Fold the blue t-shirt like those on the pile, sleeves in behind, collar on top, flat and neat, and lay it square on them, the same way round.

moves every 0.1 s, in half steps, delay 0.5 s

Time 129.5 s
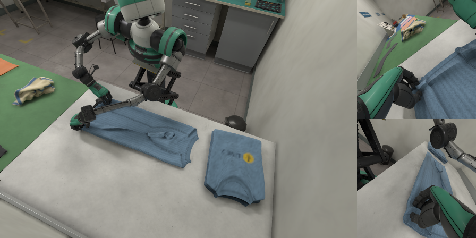C555 R398709432502600498591497459015t515534624i521563625m504565625r487562622l472563609e348667519 L380711381497600501595503468006t516458621i521438624m504435624r487437622l473435609e473670415

Rt503521489r500498500l500498500 L506510495t502481491r500502500
R501508498t503522489i499484494m501492498r500498500l500498500 L508510496l500501500
R501508498t503523488r500497500l500498500 Lt502481490i499519493m501508497r500502500l500502500
Ri498484494m500492497l500498500 L505510496t503480490i499520493m501509497
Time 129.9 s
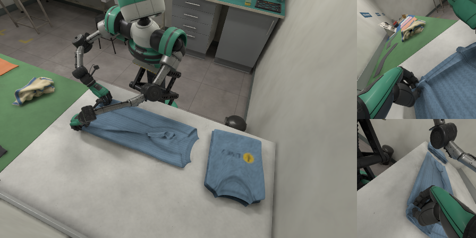C555 R399710432502600498591497459001t516544621i521559624m504561624r487559621l473561609e348668518 L381711381497600501595503468002t516454619i521437625m504437624r487439622l473438609e473670415

R503506500t503524488m500492497 L505510496
Rl500499500 L508510496
R501508498i500482493m501492497r500499500l500499500 Lt503480489i500521492m500509496r500502500l500501500
Rt504524487m501491496r500498500l500498500 Lt503479489
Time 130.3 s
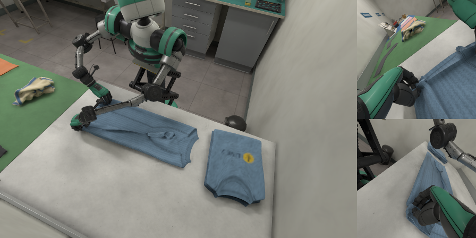C555 R399710431503600498591497459000t516544621i522559624m504560624r487557622l473559609e348668518 L381711380497600501595504468001t516453620i521436625m504438625r487441622l472439609e474670415

Rt504525487
R500506500
Ll500501500
Ri498481492 Li498522492
